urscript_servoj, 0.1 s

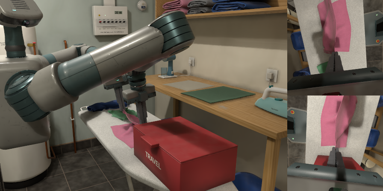R joints 118 28 -116 126 -85 64 3, 502 -93 971, 15 5 -99, 99 0 15, 2. L joints 100 44 -94 128 -91 81 -7, 511 158 972, 14 -10 -98, -99 0 -15, 2. Torso joints 667. Base. Camera 37 -1008 1369, 44 86 -25, 89 -46 -2
servoj([2.0642, 0.4966, -2.0285, 2.1991, -1.4915, 1.1157, 0.0490]) # right
rq_move(251) # right
servoj([1.7397, 0.7712, -1.6384, 2.2260, -1.5810, 1.4159, -0.1176]) # left
rq_move(251) # left
set_torso([0.667])
set_base([0.000, 0.000, 0.0000])

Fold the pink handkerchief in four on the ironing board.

servoj([2.0601, 0.4826, -2.0568, 2.2796, -1.6066, 1.0925, 0.1749]) # right
rq_move(249) # right
servoj([1.7188, 0.7807, -1.6573, 2.3102, -1.6764, 1.4051, -0.0376]) # left
rq_move(250) # left
